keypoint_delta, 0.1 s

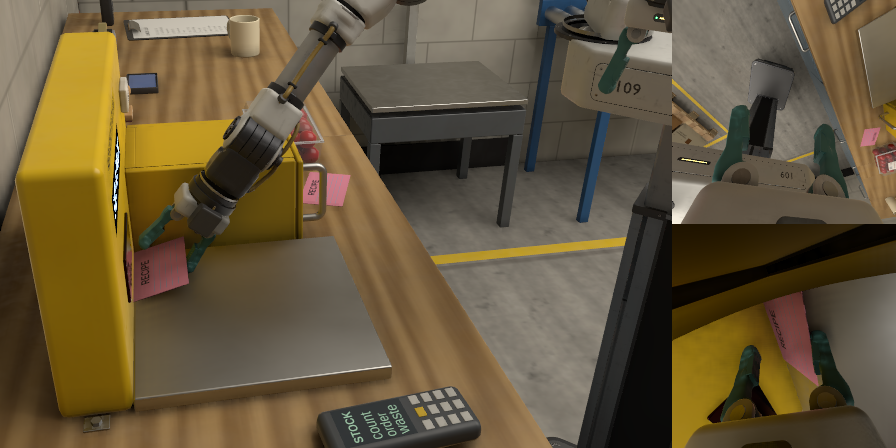R -215 547 910, -60 78 -14, 77 62 17, 55. L 331 250 758, 0 100 0, -85 0 53, 72. Camera 1486, 1 48 88, 100 -3 0

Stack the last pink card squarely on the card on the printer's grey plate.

R511500503501502500502500500 L500500500500500501500500501
